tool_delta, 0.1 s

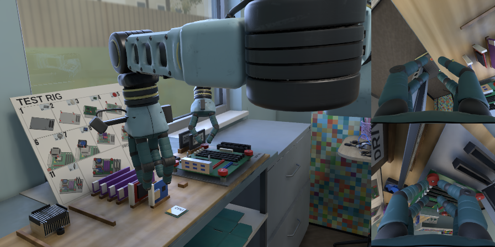R 48 271 963, -3 93 -37, 100 0 -8, 15, tips 19 -15 131, 19 16 131, -19 15 131, -19 -16 131. L -69 208 511, 7 100 2, -40 1 92, 18, tips 18 17 131, 19 -17 131, -19 -17 131, -19 17 131. Base. Camera 342, -1 22 98, 100 5 0

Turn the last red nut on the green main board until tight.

R501508499473499430499i500500500m500500500r500500500 L500500500t500500500i500499501m500500500r500500500 B500500500
